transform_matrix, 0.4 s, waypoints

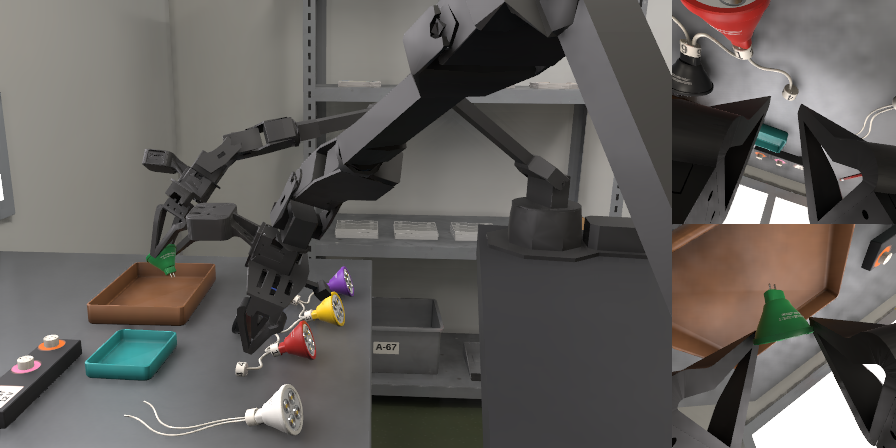R 673 -149 73, 45 45 -77, -12 89 44, 49. L 445 76 51, 41 -10 -90, -11 98 -16, 28. Camera 214 706 355, 20 -95 -24, -98 -21 1
right matrix: -0.884 -0.123 0.451 0.673 0.104 0.889 0.446 -0.149 -0.456 0.441 -0.773 0.073; gripper: 0.049
left matrix: -0.904 -0.106 0.414 0.445 -0.162 0.981 -0.103 0.076 -0.395 -0.160 -0.904 0.051; gripper: 0.028

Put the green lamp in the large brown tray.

right matrix: -0.884 -0.120 0.451 0.672 0.107 0.889 0.445 -0.148 -0.454 0.442 -0.774 0.041; gripper: 0.065
left matrix: -0.904 -0.105 0.414 0.445 -0.161 0.982 -0.103 0.076 -0.395 -0.159 -0.905 0.051
